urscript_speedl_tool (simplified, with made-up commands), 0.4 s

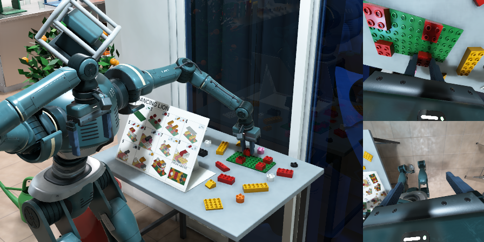R -253 552 1112, 0 100 0, -55 0 -84, 110. L 266 950 1800, 13 98 17, -80 0 60, 30. Base. Camera 988, -1 41 91, 100 3 0

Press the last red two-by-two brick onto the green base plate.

right: speedl(in_tool([0.000, 0.000, 0.000, 0.00, 0.00, 0.00]), a=5)
right: rq_move(0)
left: speedl(in_tool([0.006, 0.000, 0.028, 0.00, 0.00, 0.00]), a=5)
left: rq_move(255)
set_base([0.000, 0.000, 0.000])
